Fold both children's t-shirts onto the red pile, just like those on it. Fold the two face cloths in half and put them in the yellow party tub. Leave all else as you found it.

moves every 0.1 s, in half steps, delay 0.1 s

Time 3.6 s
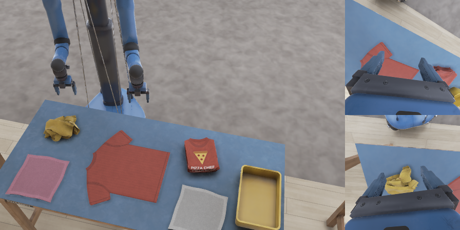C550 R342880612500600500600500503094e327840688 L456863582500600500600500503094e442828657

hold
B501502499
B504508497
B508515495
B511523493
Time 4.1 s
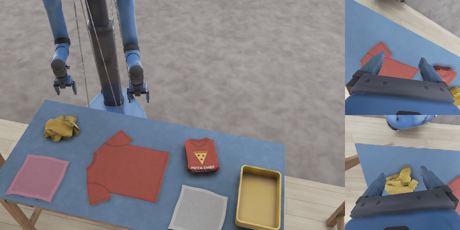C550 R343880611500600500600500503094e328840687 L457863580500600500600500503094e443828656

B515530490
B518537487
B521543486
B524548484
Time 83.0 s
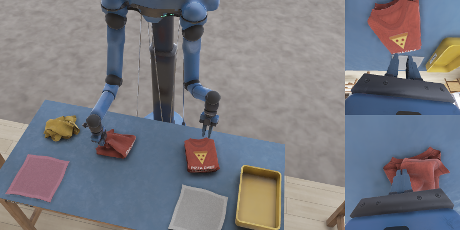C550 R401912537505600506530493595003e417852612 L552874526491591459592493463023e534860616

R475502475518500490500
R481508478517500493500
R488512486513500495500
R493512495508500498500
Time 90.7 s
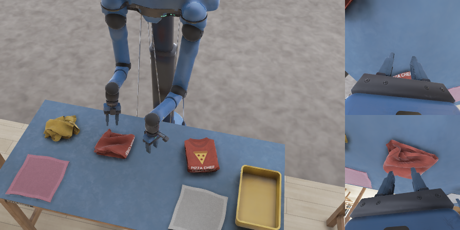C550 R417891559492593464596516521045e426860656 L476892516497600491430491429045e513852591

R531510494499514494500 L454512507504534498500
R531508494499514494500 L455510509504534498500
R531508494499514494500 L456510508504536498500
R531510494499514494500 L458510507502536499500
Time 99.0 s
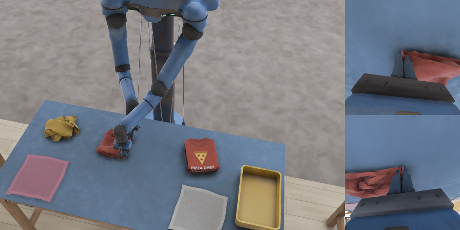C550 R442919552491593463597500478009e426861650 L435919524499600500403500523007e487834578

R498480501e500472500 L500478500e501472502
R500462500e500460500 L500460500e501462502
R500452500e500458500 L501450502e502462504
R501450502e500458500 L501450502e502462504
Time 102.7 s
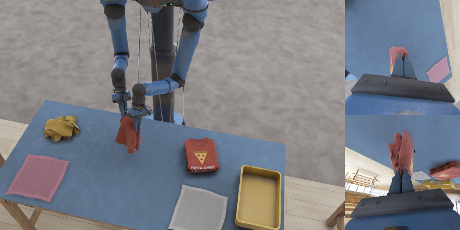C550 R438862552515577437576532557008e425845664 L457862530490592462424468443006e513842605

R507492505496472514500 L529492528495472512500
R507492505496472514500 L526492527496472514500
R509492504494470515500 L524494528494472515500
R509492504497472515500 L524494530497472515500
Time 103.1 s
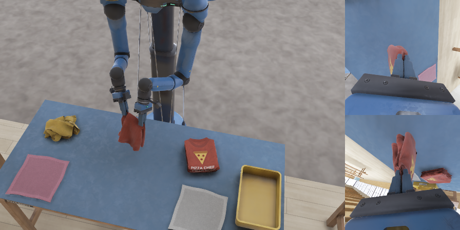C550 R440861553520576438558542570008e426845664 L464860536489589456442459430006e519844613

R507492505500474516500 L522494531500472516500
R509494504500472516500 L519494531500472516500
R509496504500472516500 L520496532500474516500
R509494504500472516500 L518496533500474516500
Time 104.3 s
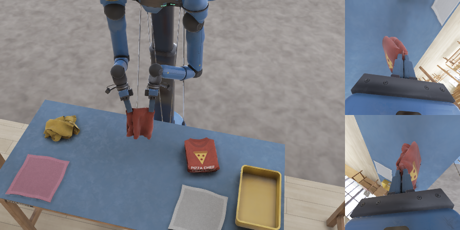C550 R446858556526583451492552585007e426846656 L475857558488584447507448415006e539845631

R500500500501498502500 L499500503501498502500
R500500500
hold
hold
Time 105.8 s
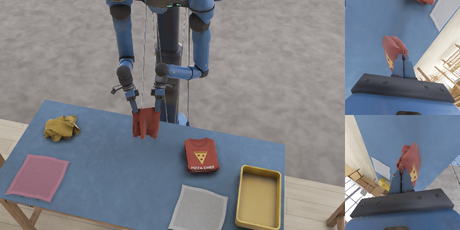C550 R456858556526584452490552585007e436846655 L486858558488584447510448415006e551845630

B494545499
B493548499
B492550499
B492552499
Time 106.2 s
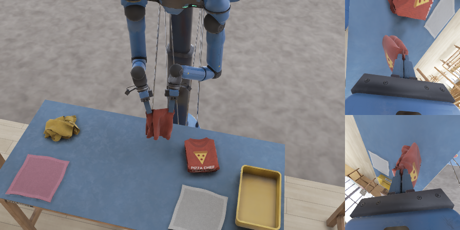C550 R476858554525584452490552585007e456846653 L505858556488584447510448415006e571845628

B493552498
B493550498
L500500500 B493548499
B493545499
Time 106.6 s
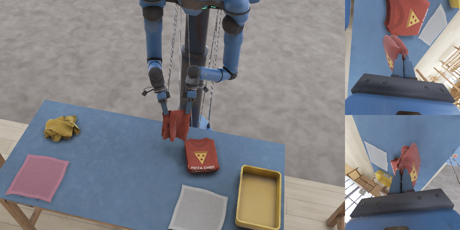C550 R499857552525584452490552585007e479846651 L529858554487584447510448415006e594845626

B494541499
B494536499
B495530499
B496524499
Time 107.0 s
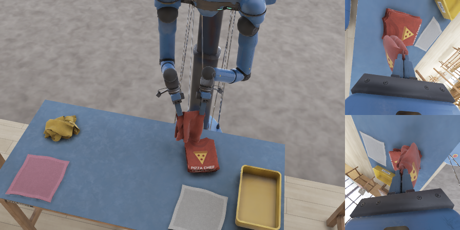C550 R518858551525584452490552585007e498846650 L547858553487584447509448415006e613845624

B498517500
B499510500
hold
hold
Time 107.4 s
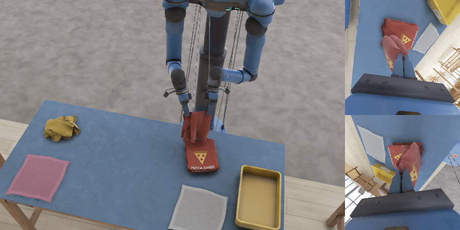C550 R526857550525584451490552585007e507846649 L556858552487584447509448415006e621845623

hold
hold
hold
hold
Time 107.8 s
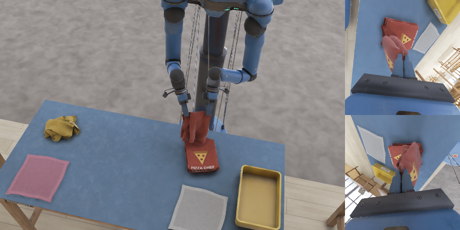C550 R525858550525584451491552585007e506846649 L554858552487584447509448415006e621845623

hold
hold
hold
hold
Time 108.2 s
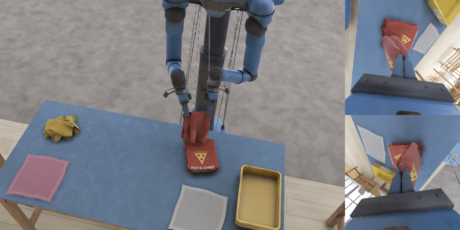C550 R526858550525584451490552585007e507846649 L555858552487584447509448415006e621845623

hold
hold
hold
hold
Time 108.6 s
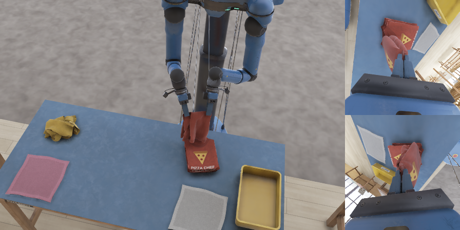C550 R525858550525584451491552585007e507846649 L555858552487584447509448415006e621845623

R506510494503498501500 L507510496503498501500
R512522489506496499500 L512522493506496499500
R514528481511496499500 L515528485511494499500
R514530472512496498500 L514528476513496500500
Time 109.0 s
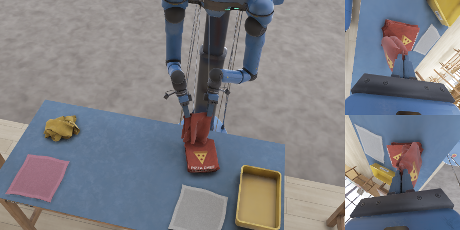C550 R527860549526585454490550586007e507846647 L556860551488585449510450414006e621845624

R509528463514496497500 L510526465514498497500
R504524457517498498500 L506526456516498496500
R502522453517500498500 L504524452516498496500
R502524453514500497500 L503522455514500497500
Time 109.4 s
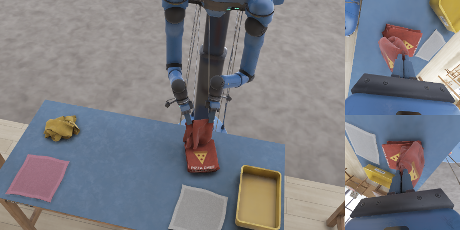C550 R529866541529589464489540591007e507846635 L559866544491591459511460409006e615846620

R504524457514500497500 L504522457514500497500
R505522459514500497500 L505524459514500497500
R503524460512500498500 L505524459512500498500
R503526460512500498500 L505526459512500498500
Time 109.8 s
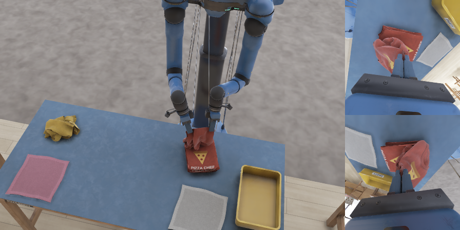C550 R530872531531592475490530595007e508843622 L560872534493595469510470405006e608846612

R503528460512500498500 L503528460514500497500
R502530462512500498500 L502530462512500498500
R501532465512500498500 L503534464511498496500
R502534467511500496500 L502534467511498496500
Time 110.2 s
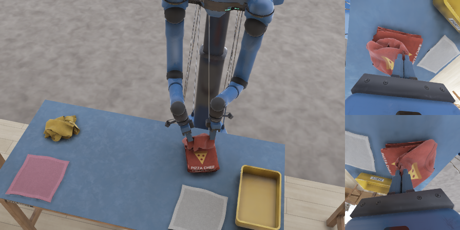C550 R531879522533593484490520597007e508840610 L560878525495598479509479403006e603844603

R502536467511500496500 L503534469512500498500
R502536467512500498500 L503536469512500498500
R503538469511500499500 L503538469512500498500
R503540471511500499500 L503540471511500499500
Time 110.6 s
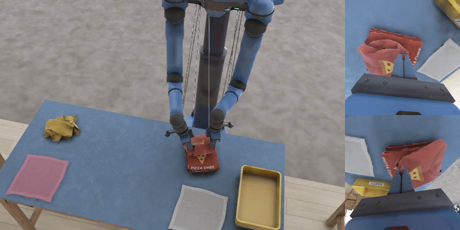C550 R531887515535593493490511599007e508834598 L561887517498599488510489401006e599842594

R503540471511500499500 L503540473510500497500
R501538472511502499500 L503540473510500497500
R502536474510502497500 L502536474510500497500
R503534476508500498500 L503532476508500498500
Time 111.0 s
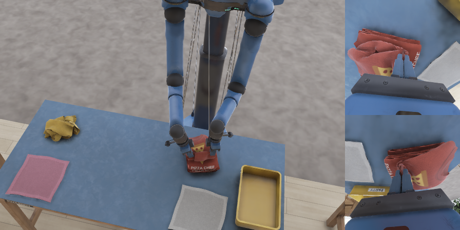C550 R532896508536593501491503600007e508826586 L562896511499600497509497400006e596839585

R501528481 L501524481504500500500
R500518488503500501500 L502518487503500501500
R501510497 L502508495502500499500
hold
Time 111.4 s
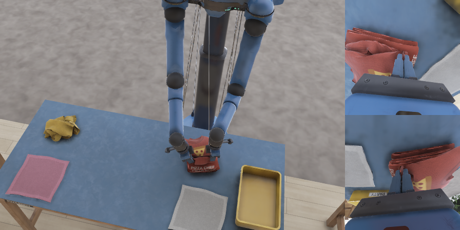C550 R532901503538592505491499600008e509813573 L562902506500600501509501400006e594835578

hold
L501504497
L501504497
hold
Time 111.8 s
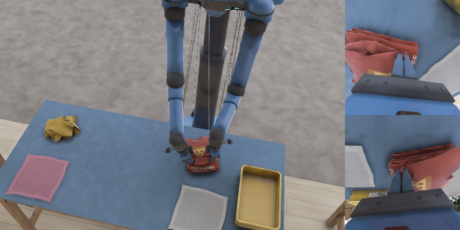C550 R532901503538593505491499600008e509812572 L562902506500600502509502400006e594835578

hold
R504504500 L505500497
R510502497 L511498494498500501500
R513502495 L512498493
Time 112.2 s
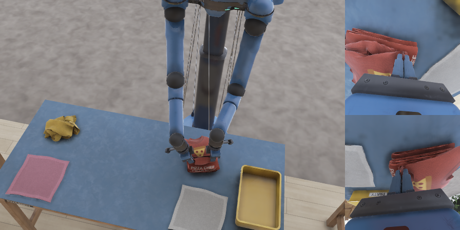C550 R533901503538593505491499600008e509812572 L563901506500600502509501400006e594835578

R513502495 L512498493
R513500495498500501500 L512496493499500498500
R512500498 L511496494
L505498497
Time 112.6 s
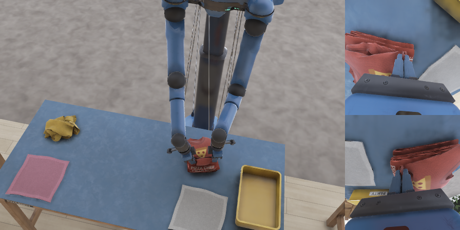C550 R535901502537593504491499600007e510810571 L565901505500600500509500400006e595835578

R503502501
hold
hold
hold
hold
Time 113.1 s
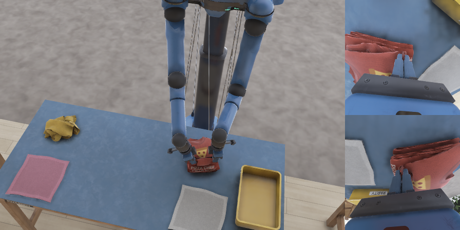C550 R536901502537593504491499600007e511809570 L565900504501600500509500400006e595835578

L502500499
L504500500
hold
L502502499
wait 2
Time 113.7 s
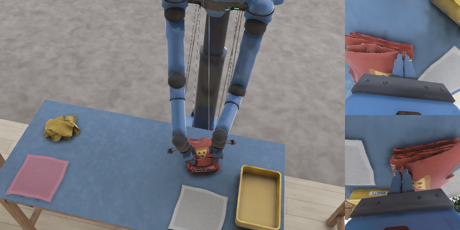C550 R536900502537593504491499600007e511809570 L566901504500600500509500400006e596835578

hold
hold
R501502502500500500524 L500500500500500500525
hold
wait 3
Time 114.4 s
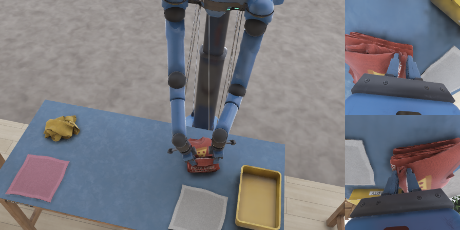C550 R536901502537593504491499600032e511810570 L566901504500600500509500400030e596835578

hold
hold
hold
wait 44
R500500500 L500500500498500501500
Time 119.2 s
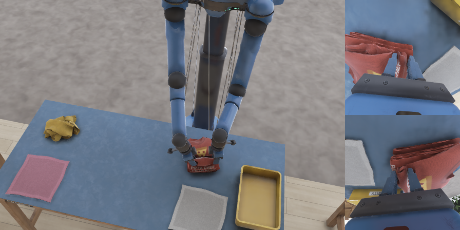C550 R536901502537593504491499600031e511810571 L566901504500600500509500400031e596835578

R501498493493500499500 L502496495492500502500
R503494485483500502500 L501494486484500504500
R504492475478500505500 L501490472478500505500
R504488461473500505500 L502488462474500507500
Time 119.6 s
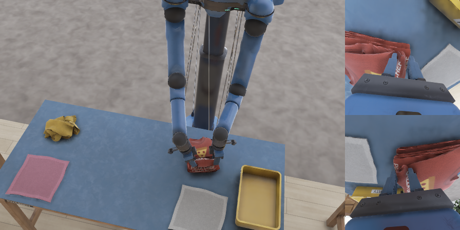C550 R536900499536593496491507599031e511815575 L566900502498600492509492401031e597837580

R505486454472500506500 L505486454472500506500
R505484454472500506500 L504486452472500506500
R504474461478500505500 L502474462478500505500
R502460474486502503500 L503460476486500503500
